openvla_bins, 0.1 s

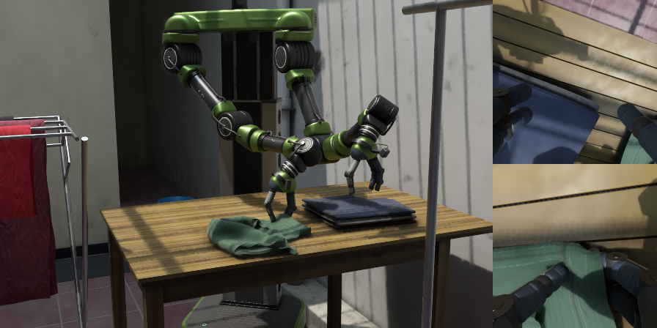R 101 174 1842, -15 98 12, 93 10 35, 13, tips 0 -14 146, 12 16 147, -12 16 147. L 348 70 1697, 2 98 18, -82 12 -55, 76, tips 0 47 145, 12 -46 147, -12 -46 147. Base. Camera 1328, -1 -98 -18

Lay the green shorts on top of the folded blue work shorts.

128 128 128 128 128 128 0 128 129 128 128 127 128 128 127 128 128 128 128 128 128 128 154 128 128 128 128 128 128 128 128 128 128 128 128
